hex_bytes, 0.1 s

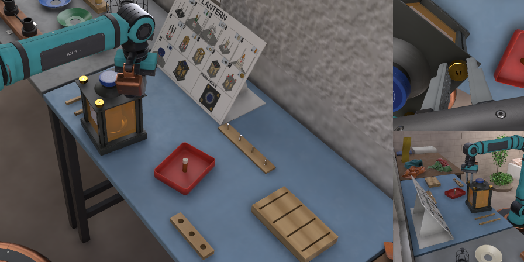R -124 1088 1265, 0 100 0, 99 0 -12, 22. Base. Camera 2105, 3 70 71, 100 -4 0

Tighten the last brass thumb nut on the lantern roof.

8037FC8017FF7FF822FFA800800800
